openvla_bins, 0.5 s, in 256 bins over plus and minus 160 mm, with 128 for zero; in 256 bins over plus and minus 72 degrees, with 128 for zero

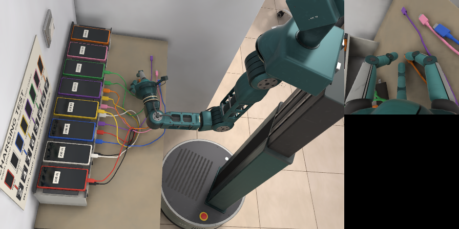R -144 -151 1435, -34 -47 81, 2 86 51, 21, tips 0 -19 152, 16 9 152, -16 9 152. Base. Camera 1228, 17 -47 -87

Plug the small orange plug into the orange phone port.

123 129 127 128 128 128 36 128 128 128 128 128 128 128 128 128 128 128 128
